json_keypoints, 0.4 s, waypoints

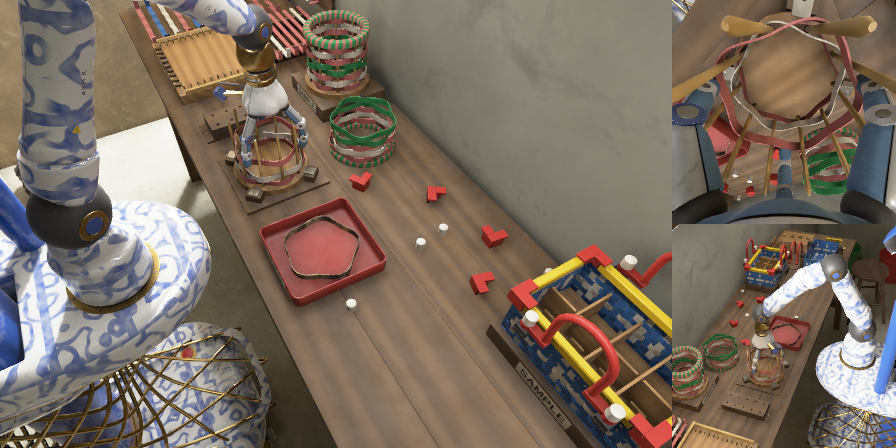R 439 154 98, 2 -4 -100, 91 41 1, 135, tips 0 -79 146, 74 45 144, -53 32 147. Base. Camera 195 -593 757, 29 56 -77, 88 -48 -1
{"arm": {"points": [436.6, 158.2, 218.0, 368.2, 122.2, 97.7, 510.3, 185.4, 98.5], "thumb": [0.0, -79.0, 146.5], "index": [73.7, 45.0, 143.6], "middle": [-52.7, 32.3, 147.2]}, "base": [0.0, 0.0, 0.000]}

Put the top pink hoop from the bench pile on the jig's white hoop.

{"arm": {"points": [435.8, 157.0, 192.9, 374.3, 126.7, 71.9, 503.2, 183.0, 74.1], "thumb": [-1.0, -35.2, 149.5], "index": [10.9, 6.9, 144.5], "middle": [6.4, 7.4, 129.2]}, "base": [-0.2, 0.0, 0.000]}
